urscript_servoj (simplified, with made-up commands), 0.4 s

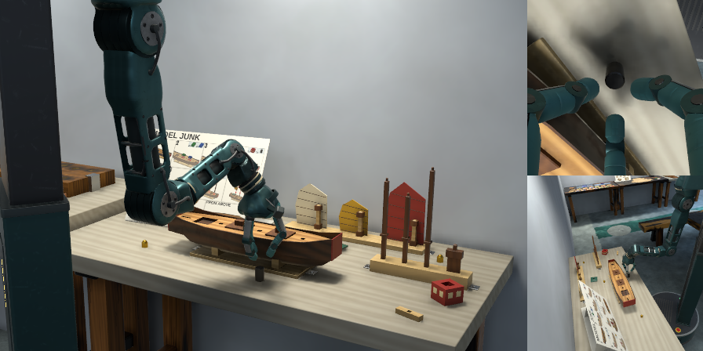R joints -33 1 106 -33 -84 -126, 400 135 814, 0 0 -100, -91 41 -1, 33, tips 0 -25 152, 21 12 152, -22 12 152. Torso joints 706. Base. Camera -227 -1280 1377, 40 89 -24, 91 -41 0
servoj([-0.5746, 0.0231, 1.8517, -0.5774, -1.4633, -2.2075])
rq_move(198)
set_thumb([0.000, -0.025, 0.152])
set_index([0.021, 0.012, 0.152])
set_middle([-0.022, 0.012, 0.152])
set_torso([0.706])
set_base([0.000, 0.000, 0.0000])

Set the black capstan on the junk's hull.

servoj([-0.5624, 0.0159, 1.7360, -0.5734, -1.3607, -2.1510])
set_thumb([0.000, -0.024, 0.153])
set_base([0.000, 0.000, 0.0002])
